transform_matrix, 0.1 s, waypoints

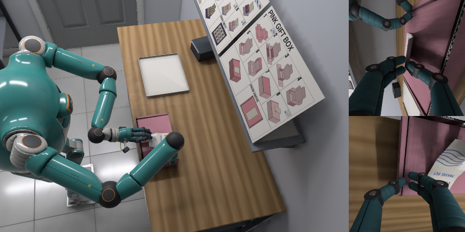R 567 -249 915, -3 17 -99, -16 97 17, 4, tips 0 -11 145, 12 10 147, -12 10 147. L 493 -146 934, 92 0 -38, -38 0 -92, 2, tips 0 9 146, 12 -9 146, -12 -9 146. Base. Camera 412 -733 2120, 16 49 -86, 98 -21 7
right matrix: -0.987 -0.157 -0.029 0.567 -0.159 0.973 0.168 -0.249 0.002 0.170 -0.985 0.915; gripper: 0.004; thumb: 0.000 -0.011 0.145; index: 0.012 0.010 0.147; middle: -0.012 0.010 0.147
left matrix: 0.001 -0.383 0.924 0.493 -1.000 0.002 0.001 -0.146 -0.002 -0.924 -0.383 0.934; gripper: 0.002; thumb: 0.000 0.009 0.146; index: 0.012 -0.009 0.146; middle: -0.012 -0.009 0.146
base: 0.000 0.000 0.000

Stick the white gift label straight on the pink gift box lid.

right matrix: -0.989 -0.147 -0.033 0.567 -0.150 0.974 0.172 -0.249 0.007 0.175 -0.985 0.910; thumb: 0.000 -0.011 0.146
left matrix: 0.001 -0.300 0.954 0.497 -1.000 0.003 0.002 -0.146 -0.003 -0.954 -0.300 0.947; gripper: 0.003
